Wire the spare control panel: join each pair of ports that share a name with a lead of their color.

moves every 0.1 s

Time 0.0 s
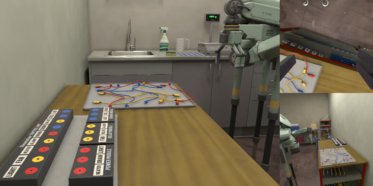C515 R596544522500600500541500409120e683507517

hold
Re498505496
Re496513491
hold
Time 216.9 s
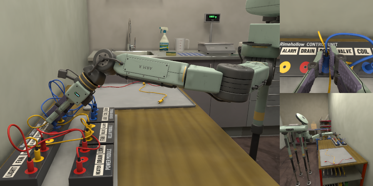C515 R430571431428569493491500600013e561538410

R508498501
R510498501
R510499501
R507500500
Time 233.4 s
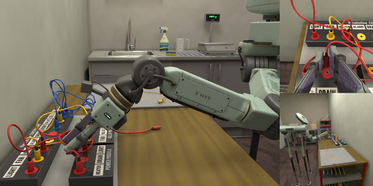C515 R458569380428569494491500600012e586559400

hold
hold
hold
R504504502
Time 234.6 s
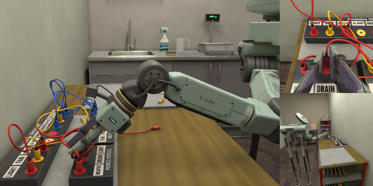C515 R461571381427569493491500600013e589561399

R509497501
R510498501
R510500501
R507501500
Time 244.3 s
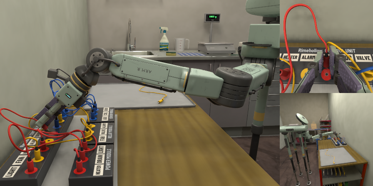C515 R427569418429570493490500600013e560542411

R500500500
R501500500
R504502501
R508505502
R507507501
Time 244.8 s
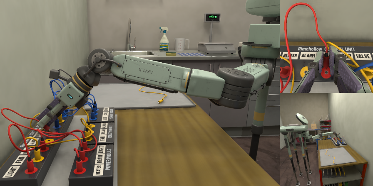C515 R429570418428570493490500600013e561542410

R504507500
R502505500
hold
R502501500
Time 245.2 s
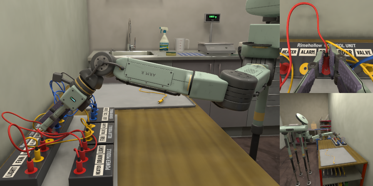C515 R430571418428569493490500600013e562543409

R504500500
R506498501
R509497501
R510498501
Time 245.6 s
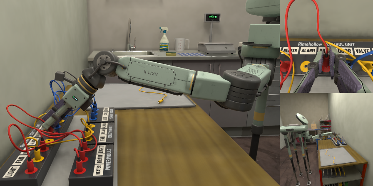C515 R432571418428569493490500600013e564543408

R510499500
R507501500
hold
hold
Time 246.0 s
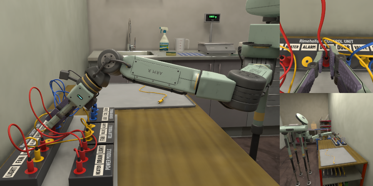C515 R435570419428569493490500600013e567543407

hold
R500502499500500499490
hold
hold
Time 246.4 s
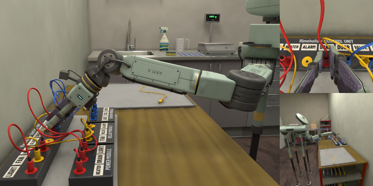C515 R435570419428569493490500600012e566543407

hold
hold
hold
R500502499500500501500
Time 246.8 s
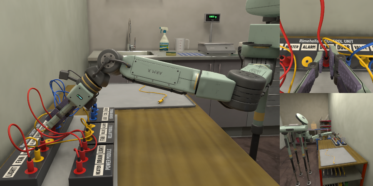C515 R435570419428569493490500600012e566543407

R499502499500500503500
R499505499500500503500
R499511499
R499519499
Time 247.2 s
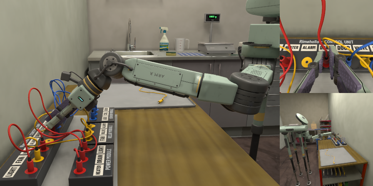C515 R435570419426566493491500600012e568545406

R499527499
R499530499
R499528499500500497500
hold
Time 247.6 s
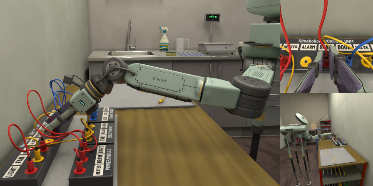C515 R435572419423563493491500600012e569547405

hold
R499515499
R499504499500500494511
R499502499
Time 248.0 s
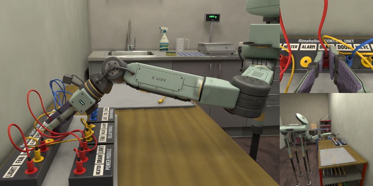C515 R435572419424565493491500600012e569546405

hold
R500499500
R500498501
R504494501
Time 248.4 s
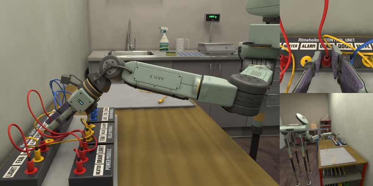C515 R435572418426567493491500600023e568545406

R510487501
R520476501
R529466503
R536460508500502499500
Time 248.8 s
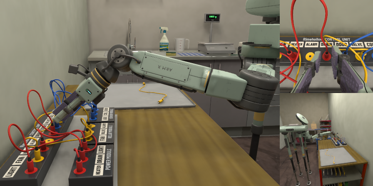C515 R442563419426567493491500600023e574541403

R540459516500505498500
R540467528500510495500
R539478540500516492500
R535490548500520490500
